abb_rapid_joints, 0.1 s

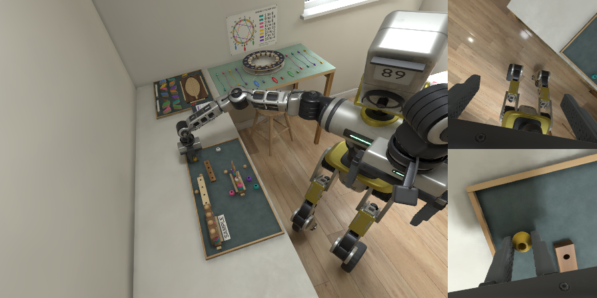R joints 92 70 -118 48 -71 71 -88, 413 -627 36, 0 0 -100, -89 45 0, 24. L joints 157 20 -126 77 -31 103 -137, 382 130 466, 0 0 -100, 0 -100 0, 110. Torso joints 383. Base. Camera 719 132 891, -38 -58 -72, -73 66 -15
T_ROB_R: MoveAbsJ [91.9,69.5,-117.9,48.1,-71.2,71.2,-87.8], vmax, fine, tool0;
T_ROB_R: g_MoveTo 24.2;
T_ROB_L: MoveAbsJ [157.2,20.4,-126.1,77.3,-31.0,102.7,-137.3], vmax, fine, tool0;
T_ROB_L: g_MoveTo 110.0;
Set_torso [383.5];
Set_base [0.0,0.0,0.0];

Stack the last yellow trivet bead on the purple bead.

T_ROB_R: MoveAbsJ [101.1,75.3,-117.5,59.8,-78.8,77.0,-80.5], vmax, fine, tool0;
T_ROB_R: g_MoveTo 16.4;
T_ROB_L: MoveAbsJ [157.3,20.4,-126.1,77.4,-31.0,102.7,-137.2], vmax, fine, tool0;
Set_base [-0.2,0.0,0.0];
